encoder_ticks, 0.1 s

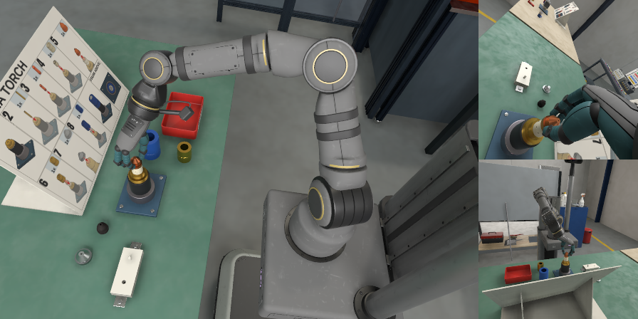R joints 72 37 65 96 3 54 -75, 488 -70 158, 0 0 -100, 54 84 0, 16, tips 14 24 105, 18 53 106, 4 52 105. Torso joints 565. Base. Camera 304 345 815, -5 -57 -82, -99 -9 12
2869,2467,2783,3145,2082,2663,1190,16,14,24,105,18,53,106,4,52,105,565,0,0,2048

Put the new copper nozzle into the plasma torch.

2872,2459,2791,3133,2087,2684,1190,16,14,23,104,18,53,105,4,53,105,565,0,0,2048
